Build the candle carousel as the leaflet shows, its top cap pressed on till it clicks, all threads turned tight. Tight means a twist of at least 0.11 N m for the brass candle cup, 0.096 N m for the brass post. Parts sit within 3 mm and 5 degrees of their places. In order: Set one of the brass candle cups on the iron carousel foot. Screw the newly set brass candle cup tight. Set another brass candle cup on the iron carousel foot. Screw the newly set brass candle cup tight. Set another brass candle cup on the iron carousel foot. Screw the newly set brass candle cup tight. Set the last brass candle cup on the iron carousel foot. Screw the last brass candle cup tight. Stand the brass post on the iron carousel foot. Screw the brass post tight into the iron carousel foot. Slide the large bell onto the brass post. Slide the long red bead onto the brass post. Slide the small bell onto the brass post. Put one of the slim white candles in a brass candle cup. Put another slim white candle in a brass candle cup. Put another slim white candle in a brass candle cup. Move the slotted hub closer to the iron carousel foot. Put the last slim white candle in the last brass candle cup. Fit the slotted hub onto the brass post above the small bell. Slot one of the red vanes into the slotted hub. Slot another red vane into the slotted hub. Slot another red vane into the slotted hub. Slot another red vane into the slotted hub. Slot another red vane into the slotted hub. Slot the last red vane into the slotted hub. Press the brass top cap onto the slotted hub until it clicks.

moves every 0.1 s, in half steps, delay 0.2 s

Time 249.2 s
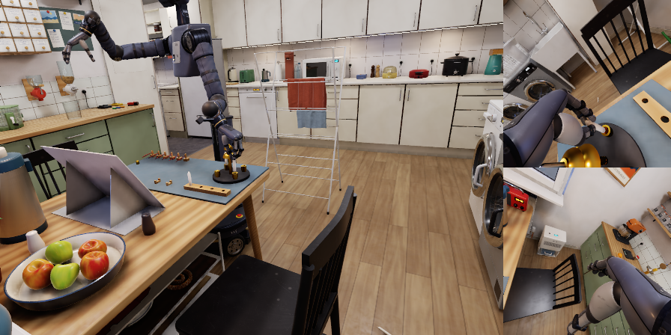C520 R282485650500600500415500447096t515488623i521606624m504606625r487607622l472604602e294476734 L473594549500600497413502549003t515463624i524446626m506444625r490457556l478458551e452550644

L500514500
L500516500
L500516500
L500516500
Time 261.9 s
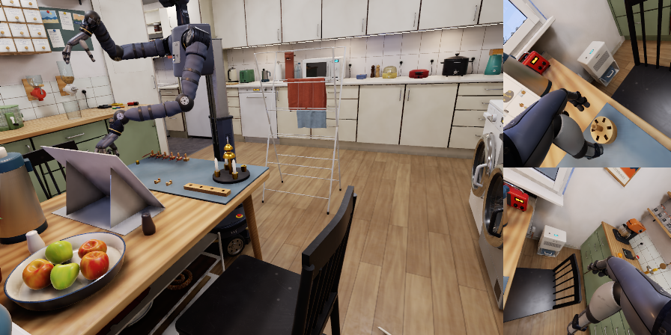C520 R282485651500600500415500447096t515488623i521606624m504606625r487607622l472604602e294476734 L316602591500600500573500568072t515497625i524410625m506410625r490460566l479461560e411545630

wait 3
R500500500
hold
hold
L501518498
L503536499
L502546501
L502546501
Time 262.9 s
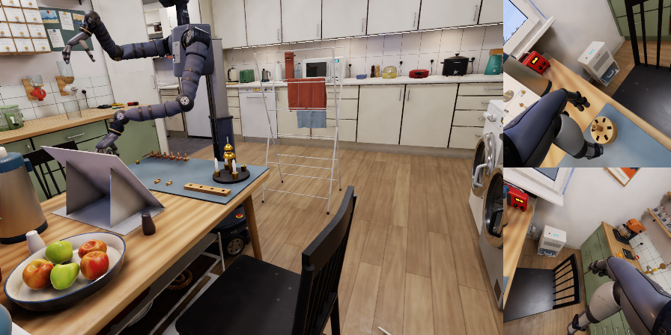C520 R282485651500600500415500447096t515488623i521606624m504606625r487607622l472604602e294476734 L316603591500600500573500568072t515497625i524410625m506410625r490460566l479461560e411545630

L502544501
L502540501t500497500i500504500m500504500
L500528500i500505500m500505500
L500514500t500497500i500505500m500505500
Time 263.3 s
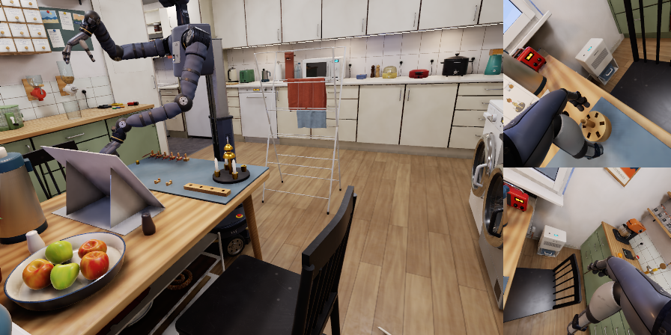C520 R282485651500600500415500447096t515488623i521606624m504606625r487607622l472604602e294476734 L317614591500600500573500568072t515496625i524410625m506410625r490460566l479461560e408545632

Lt500497500i500505500m500505500
Lt500497500i500505500m500505500
Lt500497500i500505500m500505500
Lt500497500i500505500m500505500
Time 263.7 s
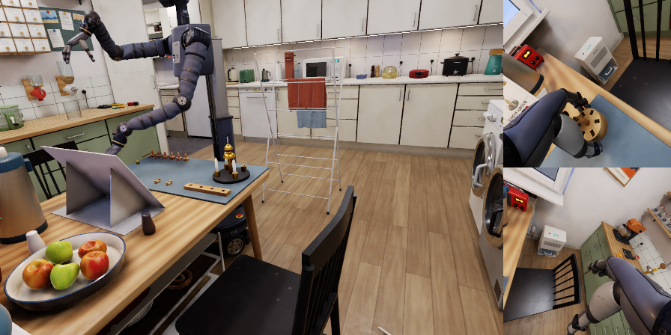C520 R282485651500600500415500447096t515488623i521606624m504606625r487607622l472604602e294476734 L317617591500600500573500568063t515493625i523416625m506415625r490460566l479461560e407544632

Lt500497500i500505500m500505500
Lt500496500i500505500m500505500
Lt500499500i500501500m500501500
Lt500494500i500502500m500501500r500500499l500500499
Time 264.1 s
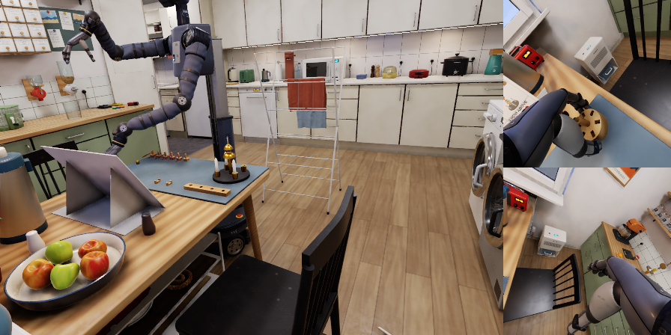C520 R282485651500600500415500447096t515488623i521606624m504606625r487607622l472604602e294476734 L317617591500600500573500568054t515491625i524422625m506421625r490460566l479461560e407544632

Lt500489499i500504499m500503499r500500497l500500497
Lt500487499m500504499l501500497
L502496501t501487499i499507499m500506499r500500497
L508476498m500507499r500500497l501499498
L521454496l500500498
